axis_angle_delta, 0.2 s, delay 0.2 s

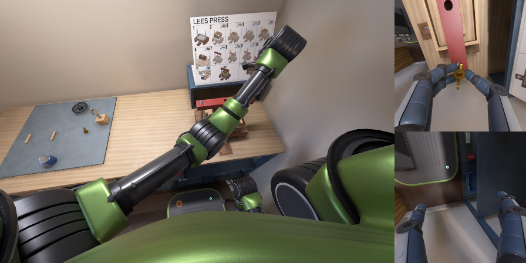R 129 -214 703, 25 0 -97, 97 0 25, 126, tips 0 -75 146, 12 74 147, -12 74 147. L 522 -330 1097, 2 0 -100, 97 -25 2, 12, tips 0 15 146, 12 -14 146, -12 -14 145. Base. Head -9 60. Camera 97 -12 1526, 49 -7 -87, -15 -99 0

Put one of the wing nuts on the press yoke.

right position: 0.0 0.0 0.0; rotation: -0.99 0.15 0.05 0.1; thumb: 0.0 0.0 0.0; index: 0.0 0.0 0.0; middle: 0.0 0.0 0.0
left position: 0.0 -0.1 -1.2; rotation: 0.05 -1.00 0.05 0.2; gripper: 0.1; thumb: 0.0 -1.4 -0.5; index: 0.0 1.3 -0.6; middle: 0.0 1.1 -0.4
base: 0.0 0.0 0.0
